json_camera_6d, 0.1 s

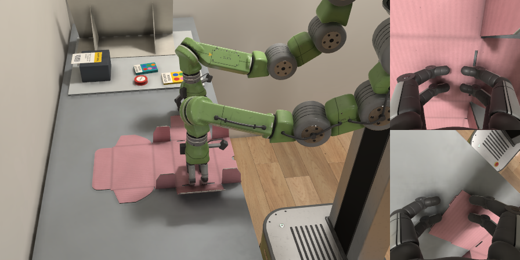R 0 -48 1613, 7 82 57, 69 37 -62, 48, tips 18 -32 131, 18 32 131, -18 32 131, -18 -33 131. L 4 144 1382, -1 78 63, 11 63 -77, 18, tips 18 17 130, 18 -17 130, -18 -17 130, -18 17 130. Base. Camera 987, 0 -77 -63
{"right": {"position": [0.000, -0.048, 1.613], "rotation": [0.716, -0.439, 0.542, 0.694, 0.372, -0.616], "gripper": 0.048, "thumb": [0.018, -0.032, 0.131], "index": [0.018, 0.032, 0.131], "middle": [-0.018, 0.032, 0.131], "ring": [-0.018, -0.033, 0.131]}, "left": {"position": [0.004, 0.144, 1.382], "rotation": [0.994, -0.065, 0.092, 0.113, 0.628, -0.770], "gripper": 0.018, "thumb": [0.018, 0.017, 0.130], "index": [0.018, -0.017, 0.130], "middle": [-0.018, -0.017, 0.130], "ring": [-0.018, 0.017, 0.130]}, "base": [0.000, 0.000, 0.000]}

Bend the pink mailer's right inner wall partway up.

{"right": {"position": [-0.002, -0.044, 1.611], "rotation": [0.714, -0.442, 0.543, 0.696, 0.370, -0.615], "gripper": 0.048, "thumb": [0.018, -0.032, 0.131], "index": [0.018, 0.032, 0.131], "middle": [-0.018, 0.032, 0.131], "ring": [-0.018, -0.030, 0.131]}, "left": {"position": [0.007, 0.155, 1.391], "rotation": [0.994, -0.072, 0.086, 0.112, 0.627, -0.771], "gripper": 0.026, "thumb": [0.018, 0.020, 0.134], "index": [0.018, -0.022, 0.134], "middle": [-0.018, -0.022, 0.133], "ring": [-0.018, 0.022, 0.133]}, "base": [0.000, 0.000, 0.000]}
